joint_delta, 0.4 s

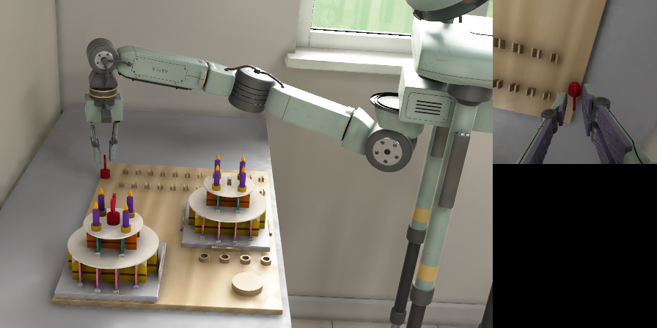R joints 10 102 -85 38 -87 103 -88, 904 106 877, 0 -1 -100, 89 45 0, 22. Torso joints 545. Camera 336 1499 1570, 14 -89 -43, -98 -19 7

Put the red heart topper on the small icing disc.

R505493499510500493506500
